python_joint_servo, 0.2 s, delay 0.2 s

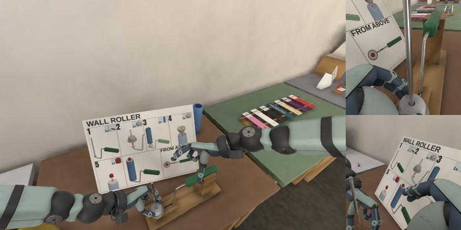R joints 157 43 1 130 -22 -24 -29, 376 -108 213, -36 62 -69, 82 57 8, 81, tips 13 -11 103, 20 89 104, 5 90 105, -9 34 56. L joints 112 39 36 133 -6 12 -37, 343 1 68, -37 -58 -73, -85 52 2, 29, tips 12 -17 105, 19 -57 104, 5 -60 105, -8 -37 47. Torso joints 681. Base. Head -11 39. Camera 138 -17 625, 76 -15 -63, -20 -98 0
right.servo_j([2.747, 0.743, 0.016, 2.271, -0.389, -0.413, -0.498])
right.gripper.move(0.081)
right.move_thumb(0.013, -0.011, 0.103)
right.move_index(0.020, 0.089, 0.104)
right.move_middle(0.005, 0.090, 0.105)
right.move_ring(-0.009, 0.034, 0.056)
left.servo_j([1.948, 0.681, 0.633, 2.314, -0.106, 0.214, -0.652])
left.gripper.move(0.029)
left.move_thumb(0.012, -0.017, 0.105)
left.move_index(0.019, -0.057, 0.104)
left.move_middle(0.005, -0.060, 0.105)
left.move_ring(-0.008, -0.037, 0.047)
torso.move(0.681)
base.move(0.000, 0.000, 0.000)
head.move(-0.200, 0.683)

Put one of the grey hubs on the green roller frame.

right.move_thumb(0.013, -0.010, 0.103)
right.move_index(0.020, 0.085, 0.105)
right.move_middle(0.005, 0.089, 0.105)
right.move_ring(-0.009, 0.033, 0.055)
left.servo_j([1.917, 0.675, 0.628, 2.300, -0.124, 0.222, -0.676])
left.gripper.move(0.013)
left.move_thumb(0.013, -0.026, 0.104)
left.move_index(0.019, -0.055, 0.104)
left.move_middle(0.005, -0.054, 0.104)
left.move_ring(-0.008, -0.036, 0.047)
